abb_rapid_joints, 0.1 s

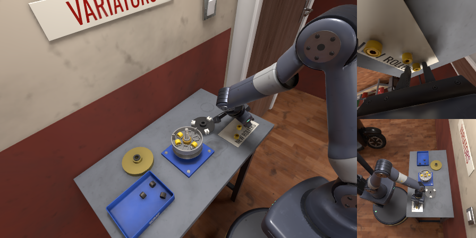R joints -10 41 97 -41 59 -50, 470 -56 19, -2 -57 -82, 100 -5 1, 32. Torso joints 467. Camera 108 459 631, 63 -32 -71, -51 -86 -6
MoveAbsJ [-9.8,40.5,96.5,-41.0,58.8,-50.5], vmax, fine, tool0;
g_MoveTo 31.8;
Set_torso [467.3];

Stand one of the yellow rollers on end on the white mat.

MoveAbsJ [-9.8,40.7,96.3,-40.9,58.9,-50.5], vmax, fine, tool0;
g_MoveTo 0.0;
